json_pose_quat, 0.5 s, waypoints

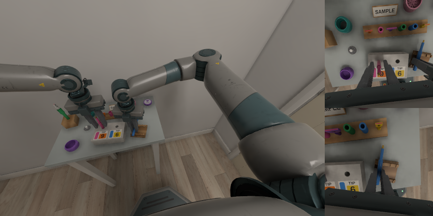R 487 51 23, 0 0 -100, -31 -95 0, 12. L 517 209 76, 0 0 -100, 0 -100 0, 32. Base. Camera 134 -18 529, 67 -17 -72, -24 -97 0
{"right": {"position": [0.487, 0.051, 0.023], "rotation": [0.001, 0.988, -0.157, 0.001], "gripper": 0.012}, "left": {"position": [0.517, 0.209, 0.076], "rotation": [0.002, 1.000, 0.001, -0.001], "gripper": 0.032}, "base": [0.000, 0.000, 0.000]}

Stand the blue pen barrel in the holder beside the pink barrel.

{"right": {"position": [0.498, 0.052, 0.061], "rotation": [-0.023, 0.993, -0.106, 0.044], "gripper": 0.000}, "left": {"position": [0.517, 0.208, 0.109]}}
